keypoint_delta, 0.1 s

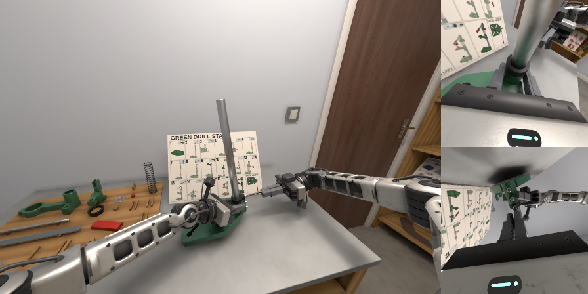R 159 341 438, -97 17 -19, 18 -8 -98, 4. L 61 376 420, 75 34 57, 63 -8 -77, 37. Base. Head -27 21. Camera 449, 0 35 94, 100 0 0

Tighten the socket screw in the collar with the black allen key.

R500498502500495495500508505 L499499499477500528523494472 B500500500
